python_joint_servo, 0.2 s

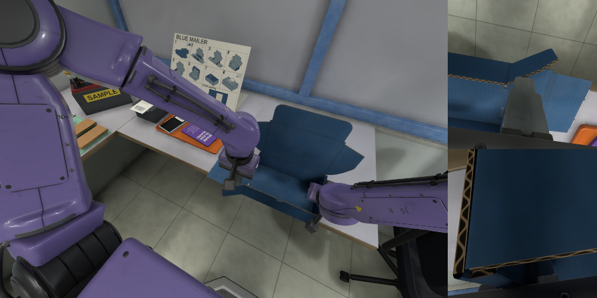R joints 137 4 27 120 50 37 -63, 520 -104 26, 59 0 -80, 0 100 1, 14. L joints 155 20 30 126 -31 -52 69, 402 138 100, 7 0 -100, -1 100 0, 0. Torso joints 681. Base. Camera 118 37 575, 59 31 -75, 46 -89 0
right.servo_j([2.399, 0.077, 0.475, 2.092, 0.876, 0.647, -1.108])
right.gripper.move(0.014)
left.servo_j([2.702, 0.349, 0.519, 2.201, -0.542, -0.914, 1.204])
left.gripper.move(0.000)
torso.move(0.681)
base.move(0.000, 0.000, 0.000)

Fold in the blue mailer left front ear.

right.servo_j([2.373, 0.077, 0.474, 2.096, 0.787, 0.687, -1.050])
right.gripper.move(0.009)
left.servo_j([2.688, 0.339, 0.511, 2.295, -0.555, -0.860, 1.230])
